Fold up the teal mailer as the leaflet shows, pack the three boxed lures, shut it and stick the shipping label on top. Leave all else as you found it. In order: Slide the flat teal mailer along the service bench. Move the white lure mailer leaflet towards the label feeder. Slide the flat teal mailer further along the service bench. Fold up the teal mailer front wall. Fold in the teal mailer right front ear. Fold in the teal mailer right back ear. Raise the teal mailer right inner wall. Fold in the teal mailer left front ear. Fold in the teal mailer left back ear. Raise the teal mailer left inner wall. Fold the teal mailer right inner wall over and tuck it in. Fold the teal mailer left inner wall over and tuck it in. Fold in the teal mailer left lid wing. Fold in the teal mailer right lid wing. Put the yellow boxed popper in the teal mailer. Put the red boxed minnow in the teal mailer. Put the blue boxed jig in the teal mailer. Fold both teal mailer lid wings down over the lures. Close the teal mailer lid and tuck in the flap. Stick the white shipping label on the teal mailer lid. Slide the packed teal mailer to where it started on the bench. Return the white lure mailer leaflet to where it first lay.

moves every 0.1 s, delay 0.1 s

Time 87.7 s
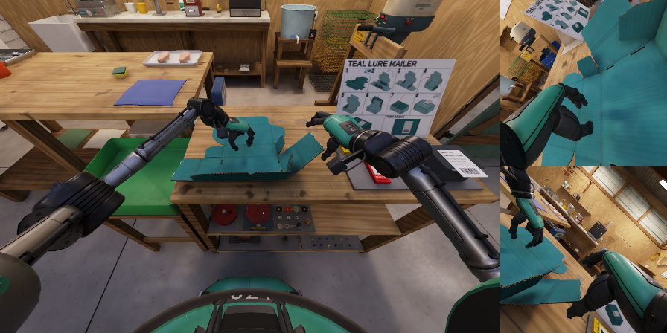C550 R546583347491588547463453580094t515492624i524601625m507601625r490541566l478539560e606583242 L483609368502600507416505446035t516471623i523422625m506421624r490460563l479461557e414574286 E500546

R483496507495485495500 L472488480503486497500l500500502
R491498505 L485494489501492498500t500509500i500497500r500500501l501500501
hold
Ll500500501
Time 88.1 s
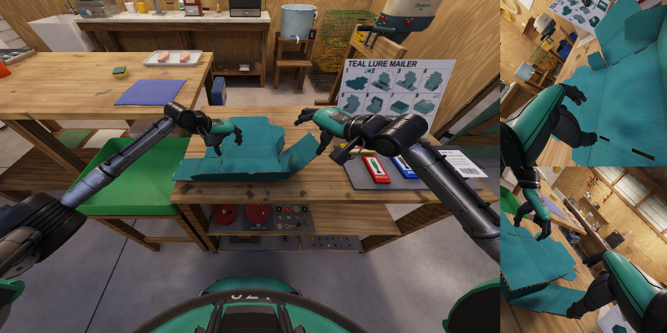C550 R541582349490590542451459577094t515492624i524601625m507601625r490541566l478539560e608579249 L476606363503599511424510435068t515495624i524412625m507412625r490460565l479461559e404574279 E500546

R501500500500500500500 L500500500500500500500
R499499499500499500500 L498499498
R497498499500498500500 L495498496500498500500
R492499502498494498500 L486496489501494499500
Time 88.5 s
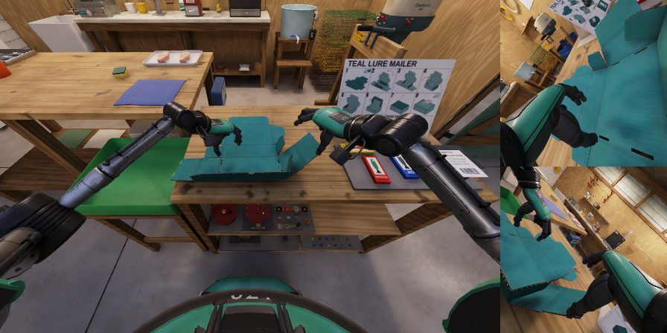C550 R541582348489590541450459576094t515492624i524601625m507601625r490541566l478539560e608578249 L475606362503599511425510435068t515495624i524412625m507412625r490460566l478461560e404574278 E500546

R484500508496488496500 L474494481503488498500
R478501512495484495500 L465494475504485497500
R476502513495483495500 L462496472504483497500
R477504513494482495500 L460498470504483497500
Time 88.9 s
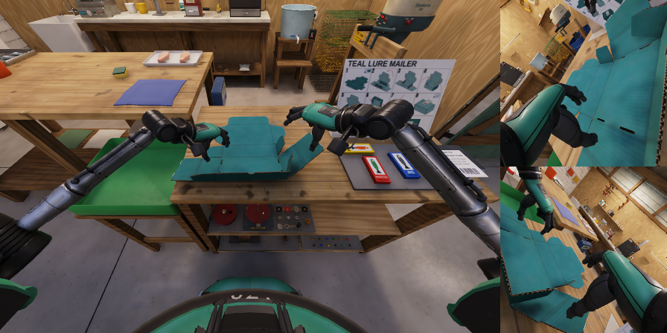C550 R534582352488593534435466568094t515492624i524601625m507601625r490541566l478539560e606576257 L464603354504599517437515424068t515495624i524412625m507412625r490460566l478461560e394574269 E500546

R477505512494482495500 L460499468503483497500
R477507511495483495500 L463500466502483497500
R477509509495483494500 L468502464502483498500
R479511507494483494500 L480506466502483498500
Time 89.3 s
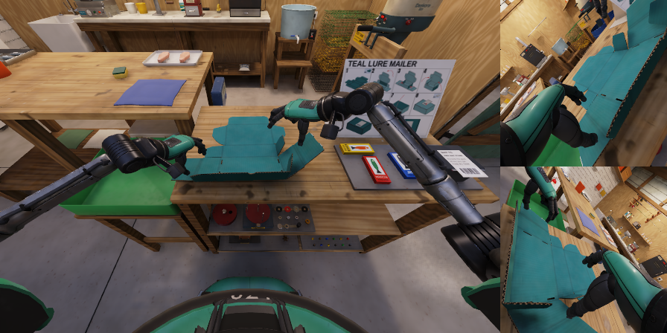C550 R524586356488597523417477552094t515492624i524601625m507601625r490541566l478539560e599575271 L449603341504597523459522412068t515495624i524412625m507412625r490460566l478461560e380567249 E500546

R480514505494483495500 L494509470502483498500
R482518502494483495500 L508513476503483498500
R483522499494483494500 L518515481504483498500
R485526495494484494500 L527518486505482498500
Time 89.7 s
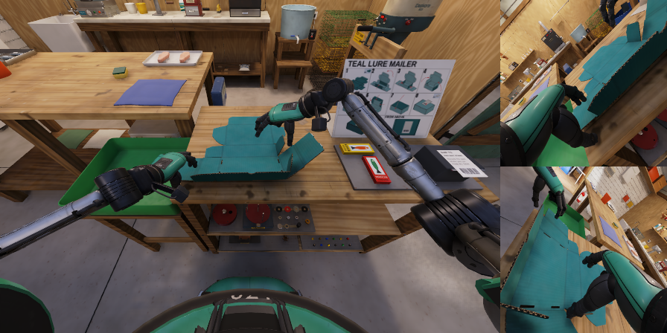C550 R515593357492599510404490527094t515492624i524601625m507601625r490541566l478539560e587573283 L449608328500596529485529405068t515495624i524412625m507412625r490460566l478461560e379569237 E500546

R486530491495484495500 L532520489505482497500e543558495
R488535488495483495500 L527515492504487498500
R490541486494483495500 L515507496
R492537488495487496500
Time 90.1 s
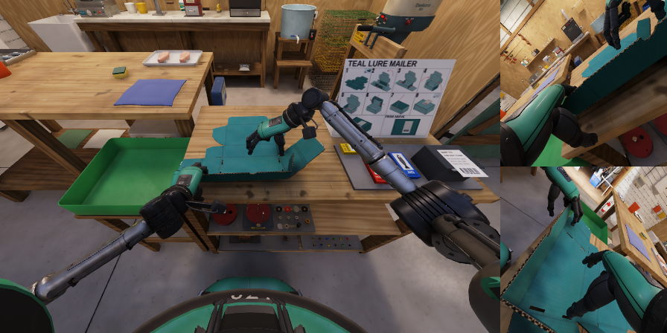C550 R510606353498600502400498507094t515492624i524601625m507601625r490541566l478539560e582574286 L459613325498594534503534406068t515495624i524412625m507412625r490460566l478461560e390584235 E500546

R496528494 L500501500500500500500
R499520498
R501517500
R501514500 L500500500
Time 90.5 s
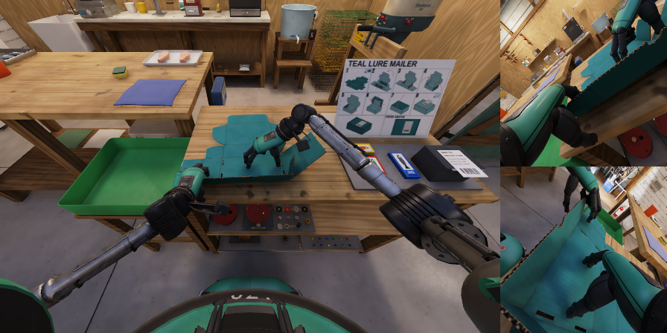C550 R509617350500600498400500498094t515492624i524601625m507601625r490541566l478539560e578576286 L459613325498594534503534406068t515495624i524412625m507412625r490460566l478461560e392586235 E500546

R500511500
R500509500
R500508500
R501508500
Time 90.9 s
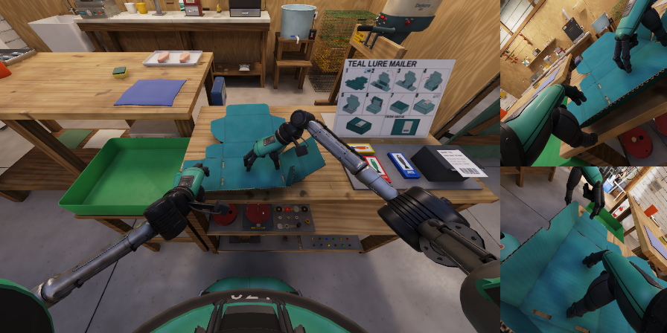C550 R509621351499600499400499498093t515492624i524601625m507600625r490541566l478539560e577578285 L459613325498594534503535406068t515495624i524412625m507412625r490460566l478461560e392586236 E500546

hold
Rm499502501
Rt500501500
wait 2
Rm498503501
Rm498503502 L500500502
hold
Rt500502501
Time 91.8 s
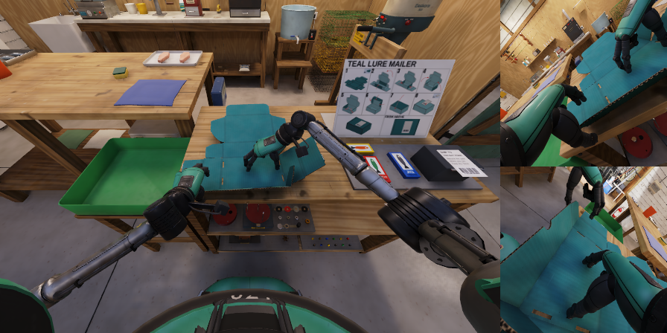C550 R509621351498600499400498498094t515492624i524601625m507600625r490541566l478539560e578578285 L459613326498594535503535406068t515495624i524412625m507412625r490460566l478461560e392586236 E500546

hold
R500508500m498504501
L500501502501499500500
L501502502506499500500
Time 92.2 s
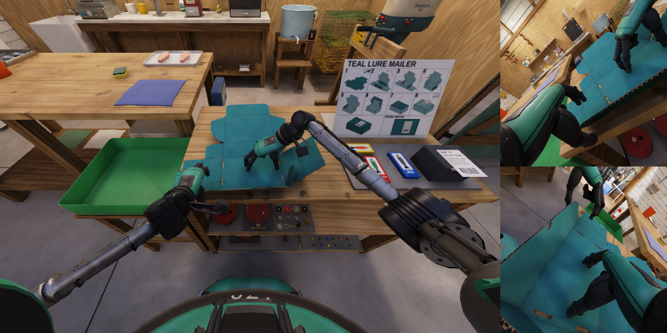C550 R509621351498600499400498498093t515493624i524601625m507600626r490541566l478539560e578578285 L459613326498594535503535406068t515495624i524412625m507412625r490460566l478461560e392586236 E500546

Rt501501500 L502503502510499501500
Rm498505500 L502503501512498501500
L501501503512498501500i500501500
L498498507508499500500t500495500i500503500m500502500l500500499
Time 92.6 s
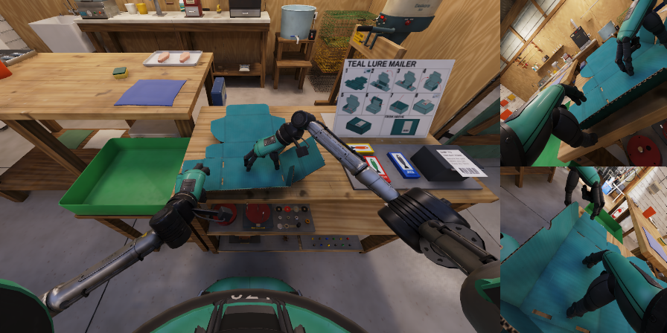C550 R509621351498600499400498498093t515492624i524601625m506600626r490541566l478539560e578578285 L460614326496589546505546411068t515495624i524412625m507412625r490460566l478461560e393587233 E500546

L495493513503501500500t500497500i500503500m500503500l501500500
Rm498505501 L497488520500503500500t500496500i500503500
L502487524498506500500t501488500i500507500m499506500r500500498l500500498
L509487527494507500500t500499500i500501500m500501500r499500500l499500500
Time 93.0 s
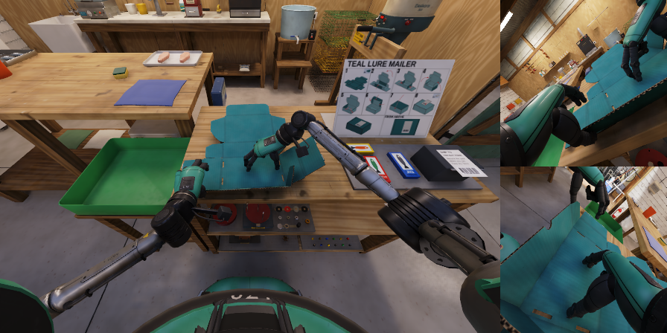C550 R509621351498600499400498498093t515492624i524601625m506600625r490541566l478539560e578578285 L459610332497586551502552414061t515492624i524416625m507415625r490460566l479461559e393587236 E500546

Rm498506500 L517488527490507500500t501492500i500503500m500503500r500500499l500500499e509502538
Rt501501501 L527491523488508500500t501485498i499506500m500506499r500499498l501499498
Rm499504500 L532495517487508500500t502479497i499509499m500509498r500500497
L534500509487506500500t502482497i500509499m500510499r500500497l501500498
